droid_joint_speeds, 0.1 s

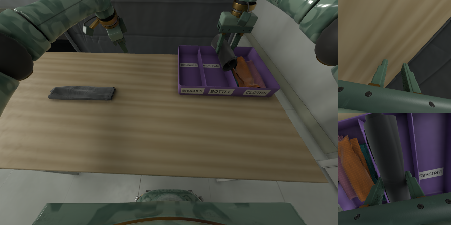R joints 117 19 -94 41 137 -119 64, 705 -236 136, 0 1 -100, 4 100 1, 44. L joints 110 22 -83 51 104 -93 -11, 769 210 116, 37 -2 -93, 86 37 34, 30. Torso joints 164. Base. Head 0 57. Camera 220 0 401, 54 0 -84, 0 -100 0

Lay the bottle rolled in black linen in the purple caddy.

[0.00, 0.00, 0.00, 0.00, 0.00, 0.00, 0.00, 0.66, 0.00, 0.00, 0.00, 0.00, 0.00, 0.00, 0.00, 0.73, 0.000, 0.000, 0.000, 0.00, 0.00, 0.00]
